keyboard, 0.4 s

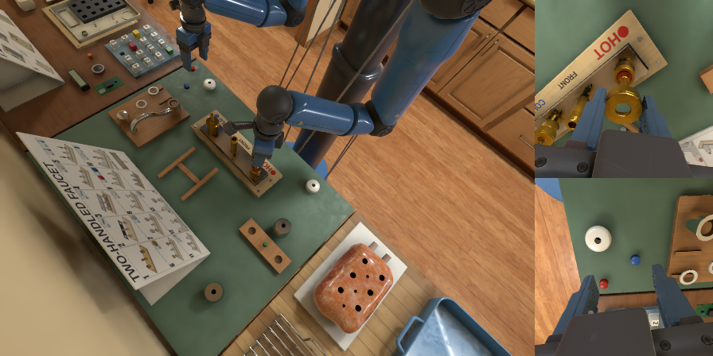R -139 690 704, -5 100 -2, -60 -5 -80, 62. L 68 684 372, -4 100 0, -10 -1 -100, 40. Base. Camera 1702, 12 91 40, 99 -13 0

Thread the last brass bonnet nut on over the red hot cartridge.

L> d1 f11 s1 l1 x11
